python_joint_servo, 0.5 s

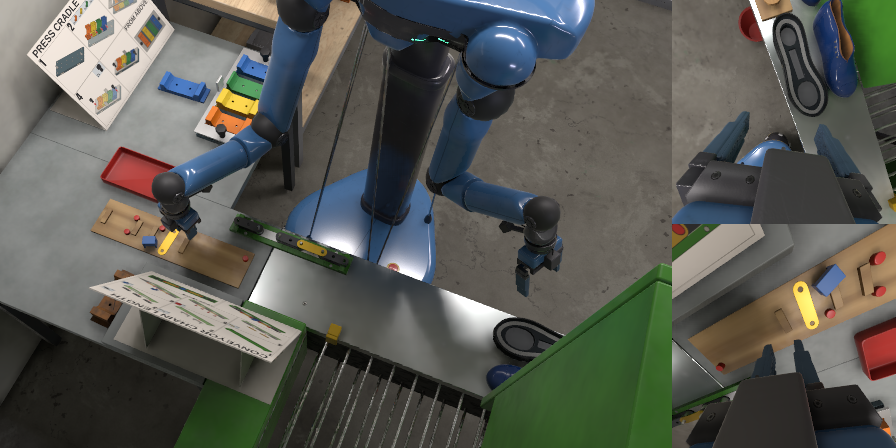R joints 13 14 97 0 -111 -6, 501 -315 82, 0 0 -100, -13 -99 0, 29. L joints 69 -9 143 0 -113 0, 195 511 195, 13 35 -93, 93 -36 0, 94. Torso joints 655. Base. Camera 930 333 1589, -39 -20 -90, -51 86 4
right.servo_j([0.234, 0.245, 1.693, 0.004, -1.943, -0.107])
right.gripper.move(0.029)
left.servo_j([1.196, -0.149, 2.502, -0.006, -1.972, 0.000])
left.gripper.move(0.094)
torso.move(0.655)
base.move(0.000, 0.000, 0.000)

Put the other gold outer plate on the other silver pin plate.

right.servo_j([0.326, 0.336, 1.525, 0.004, -1.860, -0.419])
left.servo_j([1.198, -0.149, 2.501, -0.005, -1.971, -0.001])
